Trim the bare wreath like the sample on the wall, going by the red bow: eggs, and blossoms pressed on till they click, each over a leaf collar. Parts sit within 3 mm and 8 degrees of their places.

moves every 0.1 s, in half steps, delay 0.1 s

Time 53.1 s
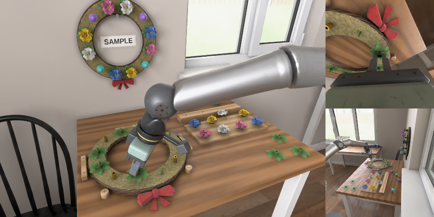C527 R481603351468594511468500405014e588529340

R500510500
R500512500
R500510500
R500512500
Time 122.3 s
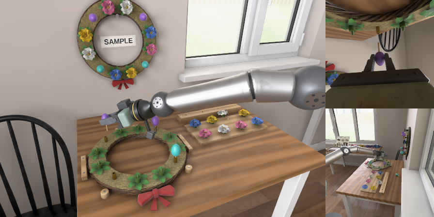C527 R447591398412538530468500405028e582548353

R494520501
hold
hold
hold
hold
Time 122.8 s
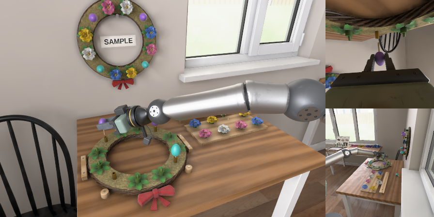C527 R446594398412537530468500405028e582551353

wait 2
R500502500
R501506502
R502510504
R502510504
R501510502
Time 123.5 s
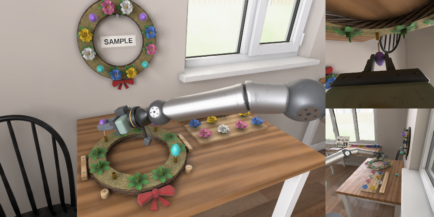C527 R447595398412537530468500405028e582551354

R500510500
R500510500
R500510500
R500512500
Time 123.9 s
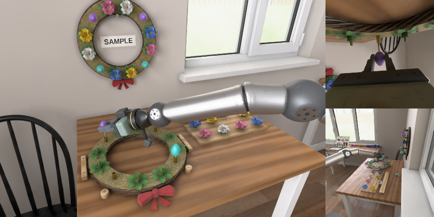C527 R447597398412537530468500405028e582552354

R500510500
R500510500
R500510500
R500510500
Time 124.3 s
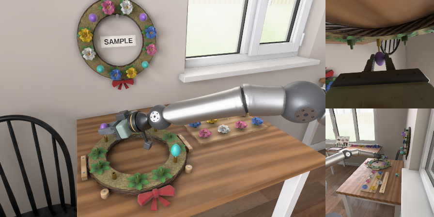C527 R447599398412537530468500405028e581553355

R500508500
R500508500
hold
R501500502500500500512
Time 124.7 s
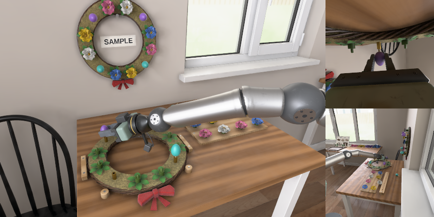C527 R447601398412537530468500405028e581554355

hold
hold
hold
hold
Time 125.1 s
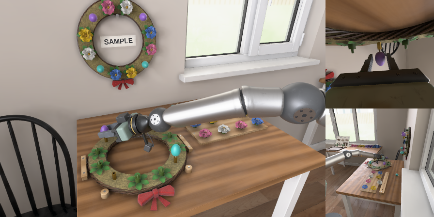C527 R447602398412537530468500405040e581554355

hold
hold
R510484497
R522466496500500500473
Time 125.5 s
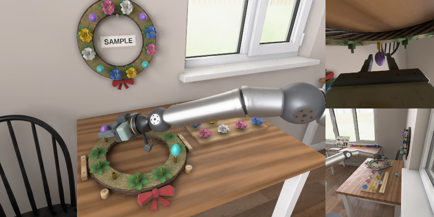C527 R447601398412537530468500405040e582551356

R538452499498502501500
R551454509493504499500
R570460530482508500500e553406554
R586470549470514502500e565412573
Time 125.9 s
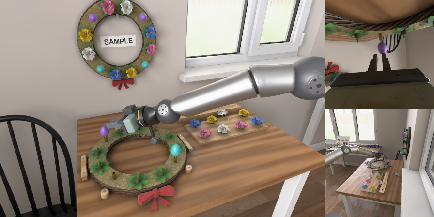C527 R456591399413538531466496406013e591532363

R591480563461520501500e567426570
R590486565456522501500e566442561
R589494572454524502500e565452555
R590496574454528502500e561458548
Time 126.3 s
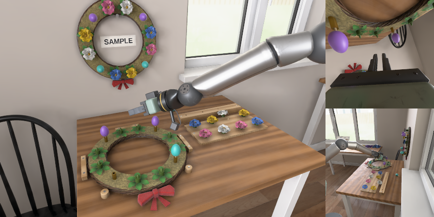C527 R476587412417545531453469418013e606518377

R588500575454530502500e558462541
R587502578455530504500e552468533
R585506579455532504500
R583508579455532504500
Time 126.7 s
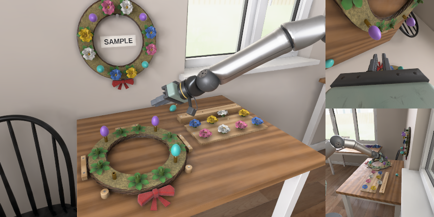C527 R496587429422554533438443446013e618510385

R582510580457532503500
R581514585457534503500
R575514581460536504500
R573522585462536503500
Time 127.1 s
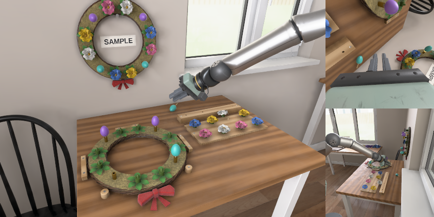C527 R514589446428562533431429484013e622507386

R564528586464534504500
R555536589469532504500
R527546578479522502500
R499548558489510501500
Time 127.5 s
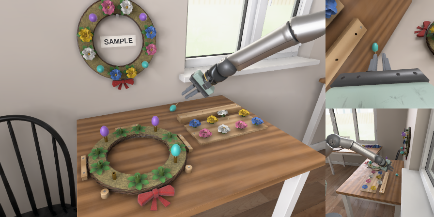C527 R527596465434568533435427520013e619513390

R484542537497504499500
R483528520
R485514505
hold
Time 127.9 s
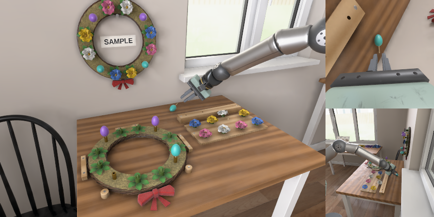C527 R525603472436569533435428524013e615520393

hold
hold
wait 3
R490512503
R478522506
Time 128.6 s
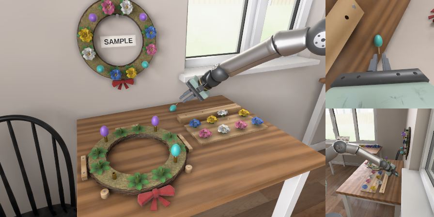C527 R524604472436569533435428524013e614522393

R475530508
R476526510
R478524511
R482518509
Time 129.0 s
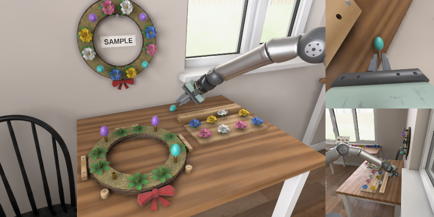C527 R519610474436569533435428524013e610530395

R491510504
hold
hold
hold
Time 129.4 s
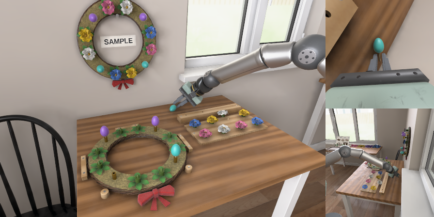C527 R517612475436569533435428524013e609532395

R500500500500500500487
hold
hold
hold
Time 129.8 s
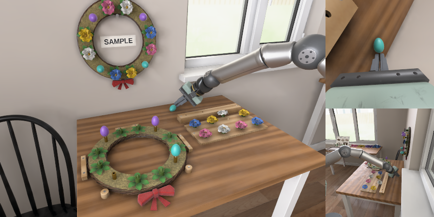C527 R517612475436569533435428524003e609532395

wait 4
R500486500
R499474498
R501460493
R506452484499500498500
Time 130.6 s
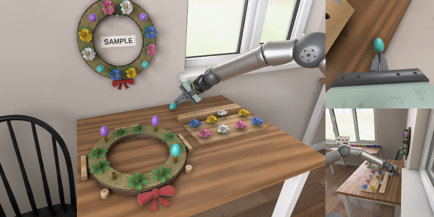C527 R517608475436569533435428524003e609530394

R515444457497498490500
R519442426493496481500
R525452405492494475500
R531466396491494469500
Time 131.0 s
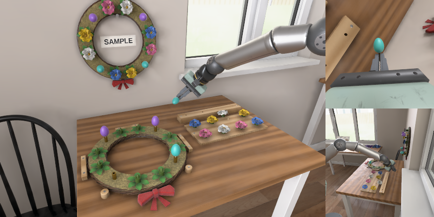C527 R521595460443577528426437524003e609516380

R533478390490492467500e487460409
R533486386488492466500e490468416
R533496386487492464500
R535500385488490466500
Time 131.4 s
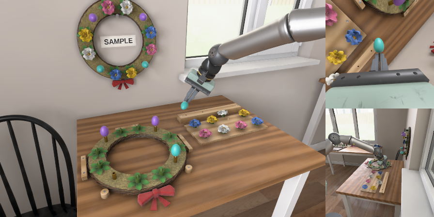C527 R528592436462591518412459524003e607508362

R535506385488490466500
R535510385488490466500
R533518386486490467500
R534526388485492469500
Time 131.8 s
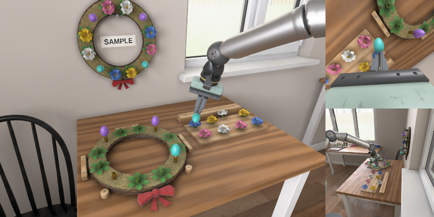C527 R535594410484598508403483519003e607504349

R531538396488492475500
R525544410490492480500
R517548438494496487500
R507548465
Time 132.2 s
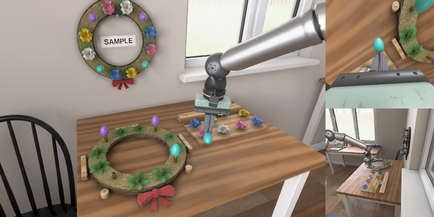C527 R540603392499600500401499515003e606504342

R504540485499500498500
R502530495
R500524500
R500522500
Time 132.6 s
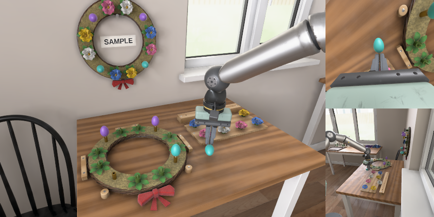C527 R541609390500600500401500515003e604506342

R500514500
R500504500500500500516
hold
hold
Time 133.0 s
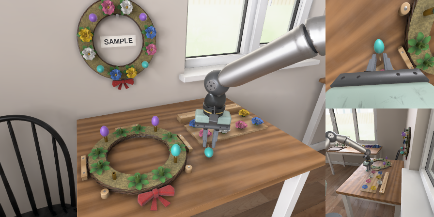C527 R541612390500600500401500515019e603507342

hold
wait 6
R500480500
R499458498498500501523
R496448482494502501500
